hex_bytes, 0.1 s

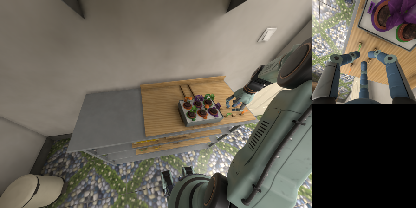R 497 548 400, -1 100 1, -5 -1 100, 23, tips 0 -19 146, 17 10 147, -17 10 146. Base. Camera 668, 0 79 61, 100 0 0

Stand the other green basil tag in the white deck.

7D27CC87E7F4815799D5C800800800800800800800800800800800800
